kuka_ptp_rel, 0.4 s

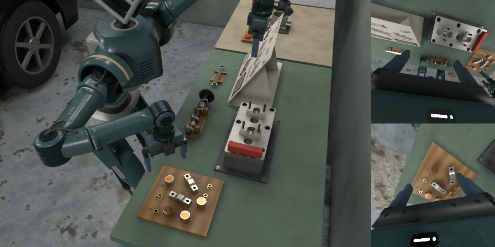R joints 67 90 -59 131 -82 94 -92, 308 -342 975, -1 6 -100, 72 70 4, 110. L joints 131 16 -111 68 -51 98 -133, 496 95 1192, 0 0 -100, 0 -100 0, 110. Torso joints 374. Base. Camera 616 -1061 1823, -24 71 -66, 95 32 0

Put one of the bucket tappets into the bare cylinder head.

R: PTP_REL {A1 15.08, A2 -3.06, A3 -17.52, A4 0.97, A5 -3.35, A6 -0.16, A7 3.08}
L: PTP_REL {A1 -0.05, A2 0.12, A3 -0.28, A4 0.48, A5 0.04, A6 -0.47, A7 0.11}
SET_torso({t1 2.8})
